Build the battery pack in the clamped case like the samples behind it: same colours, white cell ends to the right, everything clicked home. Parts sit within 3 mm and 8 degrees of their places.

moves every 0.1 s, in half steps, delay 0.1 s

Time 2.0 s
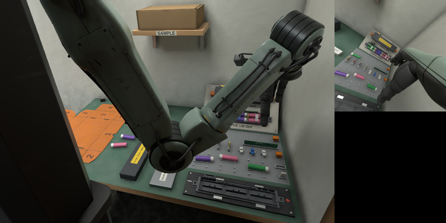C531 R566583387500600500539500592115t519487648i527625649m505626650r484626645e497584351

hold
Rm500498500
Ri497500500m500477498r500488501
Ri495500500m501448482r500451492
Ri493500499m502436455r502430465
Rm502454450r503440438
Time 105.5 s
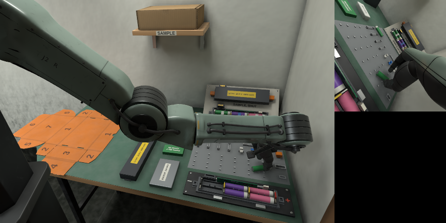C531 R572635385521598505493496600015t519532648i520580650m508552589r487548579e483562351

R497518497
R500520500
R501518501
R500510500
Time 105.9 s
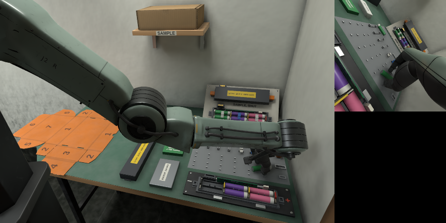C531 R572639385521598505493496600015t519532648i520580650m508552589r487548579e484561351

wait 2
Rt501499501
Ri500499500
Rt500503500i500495500
Rt500505500
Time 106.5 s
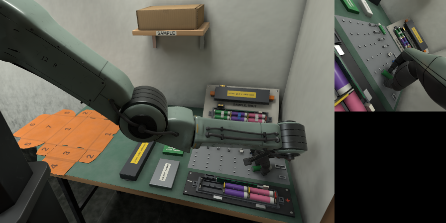C531 R572640385521598505493496600013t519534649i520579650m508552589r487548579e484561351

Ri500495500
Rt501505500i501495500
Rt501505500i501495500
Rt501505500i501495500
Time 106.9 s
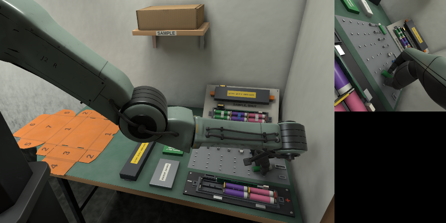C531 R572640385521598505493496600005t519538649i521573651m508552589r487548579e484561351

Rt500502499i500498499
Rt501507498i501493498m500500498r500500499
Rt501511496i501489496m500500496r500500496
Rt502513496i502487496
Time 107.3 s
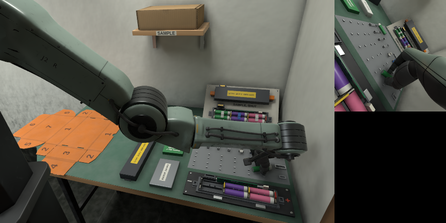C531 R572640385521598505493496600003t519539649i521571650m508552588r487548578e484561351

R500492500t502513496m500500496r500500496
R500482500m500500496r500500497
R500470500m500500496r500500497
R497460500m500500496r500501497
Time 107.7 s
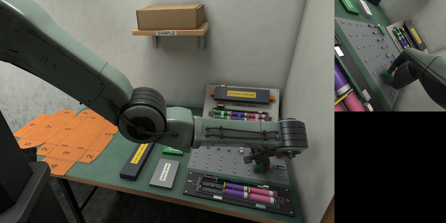C531 R572636385521598505493496600003t519540648i521571650m508553583r487548573e483562351

R484460496500504500500
R469466489500508500500m500500496r500501497
R459472485500510500500
R446482481500514500500m500500497r500501497
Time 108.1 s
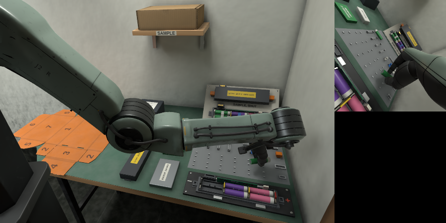C531 R566628383522598504498496600003t519540648i521571650m508553578r487549570e473570350

R436494477500518500500m500501498
R430502477499518501500
R422502475500520503500m500501499r500502499
R414502471501524501500
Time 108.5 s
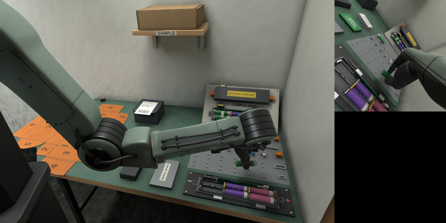C531 R550627378522598501513496599003t519540648i521571650m508554576r487551568e454581349

R407502469500524500500
R403502468500524500500
R414506471499522501500
R444516480499516501500
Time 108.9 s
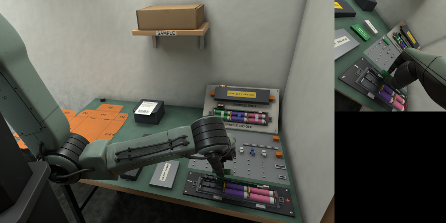C531 R530627371522598497531496595003t519540648i521571650m508554576r487552567e429589349

R474518492
R493512496500502503500
R499504499
R500500500
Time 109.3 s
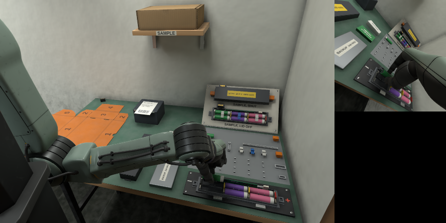C531 R527630370521598496534496594003t519540648i521571650m508554576r487552567e425589349

hold
hold
R500504500
R500510500
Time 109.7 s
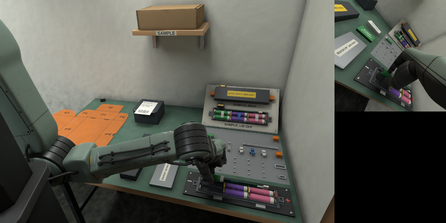C531 R527630370521598496534496594003t519540648i521571650m508554576r487552567e425589349

R500524500
R500528500
R497516500
hold
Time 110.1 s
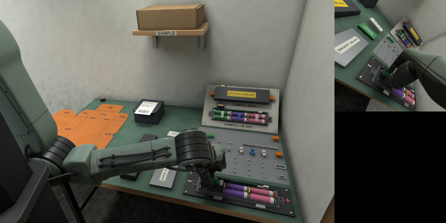C531 R527635370521598496534496594003t519540648i521571650m508554576r487552567e424589349

hold
hold
Rt501507498i501492498
Rt500501500i500499500
Rt500499500i500501500
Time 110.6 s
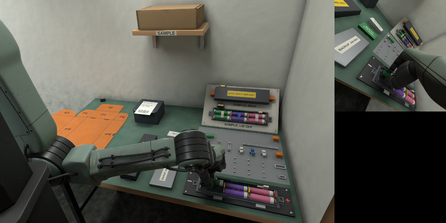C531 R527635369521598496534496594004t518539648i521571650m508554576r487552567e424589349

hold
Rt501500500i500502500
Rt501499500
Rt500496500i499506500
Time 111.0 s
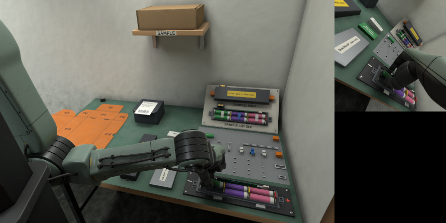C531 R527635369521598496534496594006t519538649i521572650m508554576r487552567e424589349

Rt501492500i499510500m500500502r500498505
Ri498512500m500499508r500499506
Rt501497500i499505500m500499506r500499506
Rt500501500i499500500m500499509r500499506
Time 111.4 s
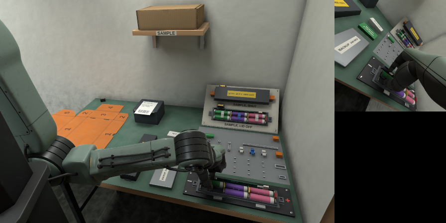C531 R527635370521598496534496594018t519531649i520583650m508553582r487551573e424589349

Ri500497500r500498505
R500494500m499500506r500498505
R500478500i500499500
R503466511502500504500
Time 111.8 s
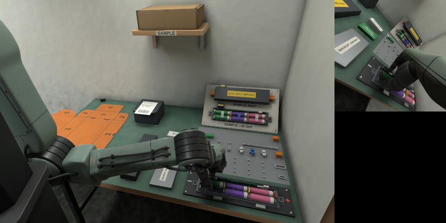C531 R527633370521598496534496594015t519532649i520581650m508552589r487548579e424589349

R508470544505498513500m500500501
R516480576508496521500
R522490599509496528500
R522496610509496531500
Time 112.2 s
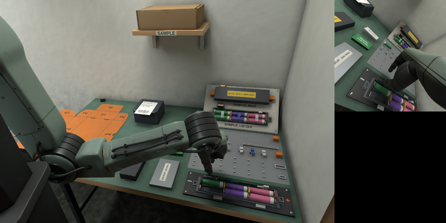C531 R529628385506600501532497595015t519532649i520581650m508552589r487548580e436587351

R522498613512496531500
R521500611512496531500
R521500611512496531500
R521500606513496529500
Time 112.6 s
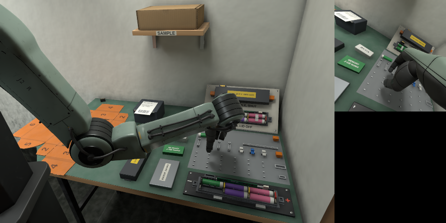C531 R532628410481598508530498595015t519532649i520581650m508552589r487548580e455581359

R519500593512498525500
R516500585509498522500
R511506572509498520500
R511524552506500514500
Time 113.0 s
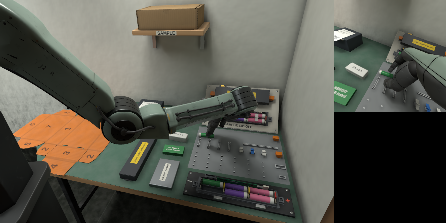C531 R535628430463592513528497596015t519532649i520581650m508552589r487548580e470570367

R509534537506500508500
R505526518504500504500
R500512503
R499504499
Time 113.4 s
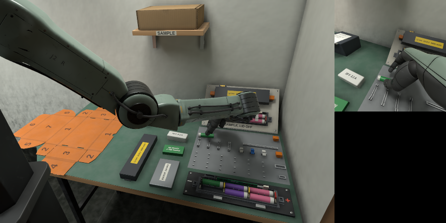C531 R536633435458590515528497596015t519532649i520581650m508552589r487548580e476565370

hold
hold
R500502500
R493508499
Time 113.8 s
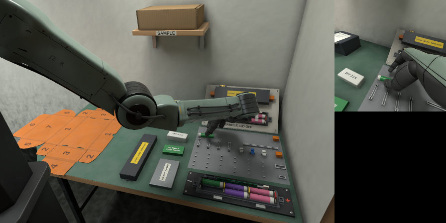C531 R536634435459590515528496596015t519532649i520581650m508552589r487548580e476566370

R487512499
R490516499
R496518499
R500520500
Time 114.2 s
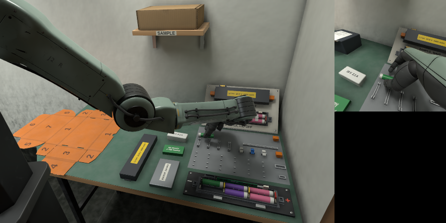C531 R534637434459590515528496596015t519532649i520581650m508552589r487548580e475567370

R500518500
R500510500
hold
hold
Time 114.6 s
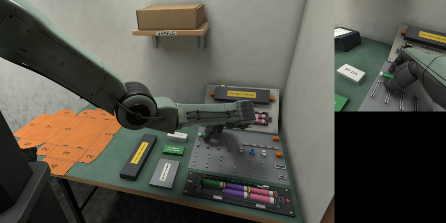C531 R534640434459590515528496596015t520532649i520581650m508552589r487548580e476566370

Rt500501500i500498500
Rt500504500i501495500
hold
Rt499505500i500495500
Rt499504500i500495500
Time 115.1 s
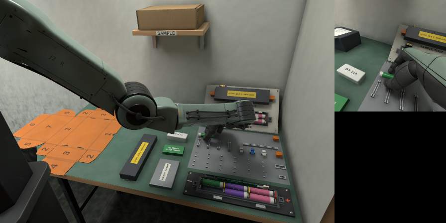C531 R534640434459590515528496596010t520535649i521576650m508552589r487548580e476566370

Rt499504500i500495500
Rt500505500i501495500
Rt500505500i501495500
Rt499502499i500497499
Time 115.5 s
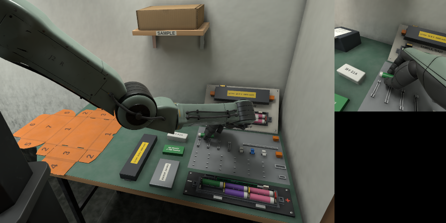C531 R534640434459590515528496596005t520538649i521572651m508552590r487548580e476566370

Rt500507498i501493498m500500498r500500498
Rt501511496i502489496m500500496r500500496
Rt500510497i501491497
Rt500505498i501495498m500500496r500500496
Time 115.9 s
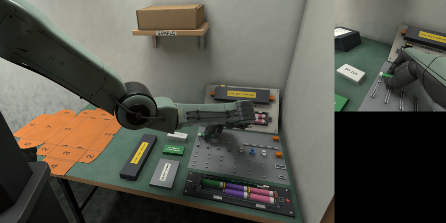C531 R534640434459590515528496596003t520539649i522570650m508552587r487548577e476566370

R500492500t500505499m500500496r500500497
R500480500m500500496r500500497
R500466500m500500496r500501497
R497460497500502500500m500500497
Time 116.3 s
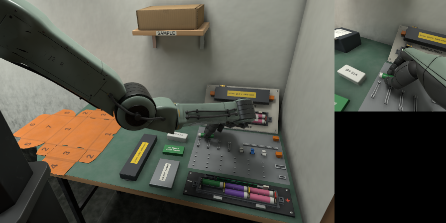C531 R534637434459590516528496596000t520543648i522566649m508553582r487548573e474567370

R498464487499516501500t500503499i500498500m500501497r500501498
R497472475497530503500t499498501i499505502m500500509r500499508
R494476469499534504500t499500501i499502502
R494480466499542504500t499501501i499499501
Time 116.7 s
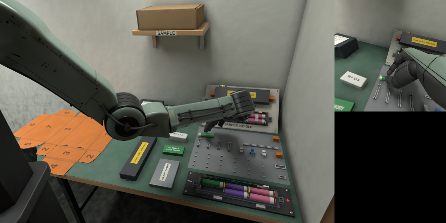C531 R534629431461590520542498591000t520544648i522568650m508552584r487548575e464575365

R493492458497552506500t500504500i500496500
R491500455497556506500t500504500i501495500
R494500472500534503500t500504500i501496500
R497500492500510500500t500503500
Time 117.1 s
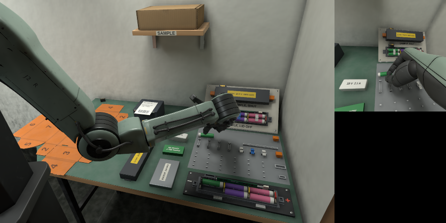C531 R533627422468589533573501569000t520547648i522565651m508553589r487548579e448583359

Rt500501499i500497499
Rt500504498i500494498m500500498r500501498
Rt500504499m500500496r500500497
Rr500500496
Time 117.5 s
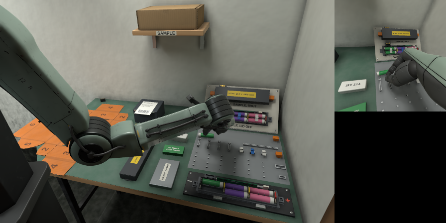C531 R533627422468589533574501568000t519547648i522562650m508553588r487549578e448583359

R500500503500494500500t500503499i500497499
R505502515501482499500t500497500i499504501m500500501r500500501
R508504527503470497500t500489500i498513500m500500503r500500503
R509504534501460496500t500485500i497519500m500500504r500500504
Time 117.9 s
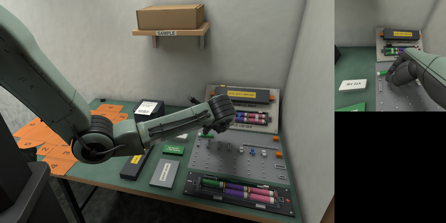C531 R533628425466589531567500575000t519546648i522564651m508553586r487548576e454581361

R509504537501454496500i498514499
R511508535503454497500
R508516530503462497500
R506522525500470497500
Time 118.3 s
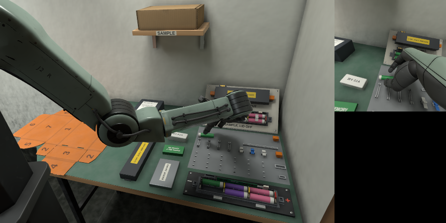C531 R535629432460590519538497593015t519532648i520580650m508553590r487548579e470571368

R503522517500480497500
R502514507501490499500
R500510500
hold
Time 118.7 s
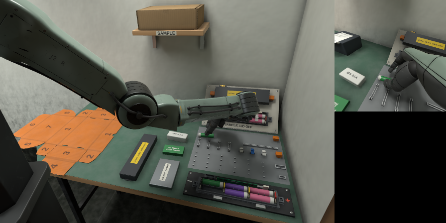C531 R535634435458590514525496597015t519532648i520580650m508553590r487548579e477565371

hold
hold
R492506500
R487514499
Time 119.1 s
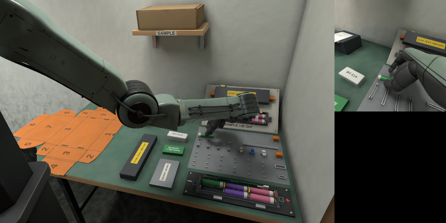C531 R535634435459590515525496597015t519532648i520580650m508553590r487548579e476566371

R492518500
R497518500
R500518500
R500516500
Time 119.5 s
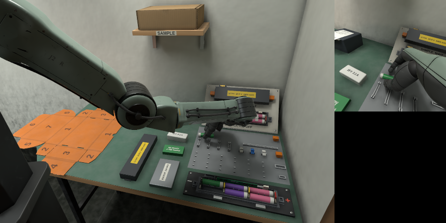C531 R534638434459590515525496597015t519532648i520580650m508553590r487548579e476566371

R500510500
hold
hold
Rt499501500i500499500
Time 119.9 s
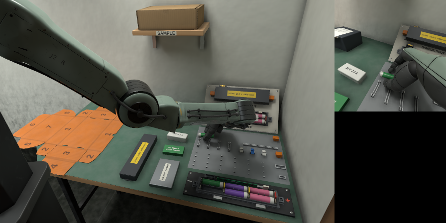C531 R534640434459590514525496597015t520532648i520580650m508553590r487548579e477565371

Rt499504500i500495500
hold
Rt499505500i500495500
Rt499505500i500495500
Rt499505500i500495500
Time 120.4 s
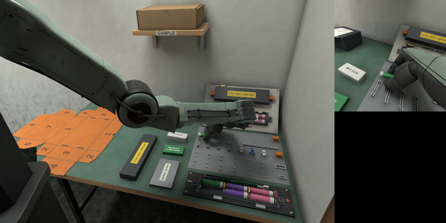C531 R534640434459590514525496597010t520534649i521575650m508553590r487548579e477565371

Rt499506500i501495500
Rt499507499i501495500
Rt499507499i501495500
Ri500496499
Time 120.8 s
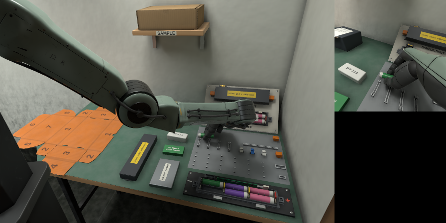C531 R534640434459590514525496597005t521537649i522570651m508553590r487548579e477565371

Rt499510497i501492497m500500497r500500497
Rt500514496i502487495m500499496r500500496
R499502501t500515495
R499494501t500516496i502487496m500500496r500500497
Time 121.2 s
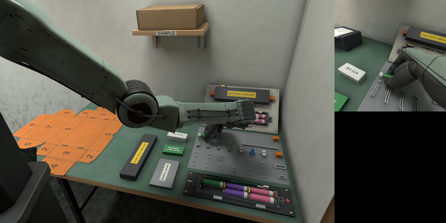C531 R534640434459590514525496597003t521538649i522569650m508552587r487548576e476565371

R500482500m500500496r500500497
R500466500t501511497i502490497m500500496r500500497
R500456497500502500500t501507498i501493498m500500496r500501497
R498462487499516501500i501492497m500500496r500501497
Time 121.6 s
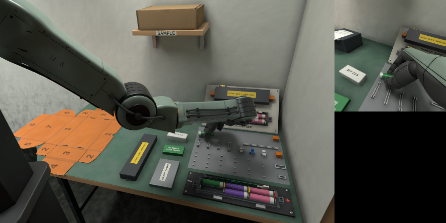C531 R534634435459590515526496597003t519539649i522570651m508552582r487548573e474567370

R495472476497530503500t502509498i501491497r500501497
R492476470499534504500t502511497i502490496m500501497r500501497
R494480466499540504500t502513496i502488496
R493490458497550506500t502514496i502487496m500501498r500501498
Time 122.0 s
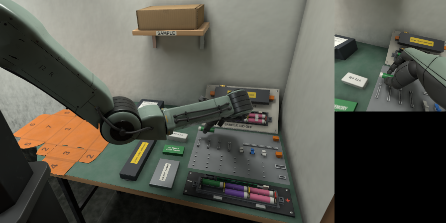C531 R533628430462590522547498588004t520538649i522569650m508553578r487550569e460577364

R492498453497556506500t502515496m500501498r500502499
R490502449497562506500t502514496i502486495
R489502445497568506500
R489502442497572506500
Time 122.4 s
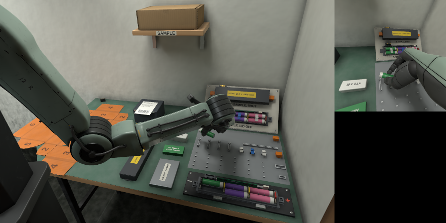C531 R532627419471589536581502558004t520539649i521569650m508554576r487552568e440586357

R489502445496570507500
R490502449496566507500
R492502451496564504500
R490502452496564504500
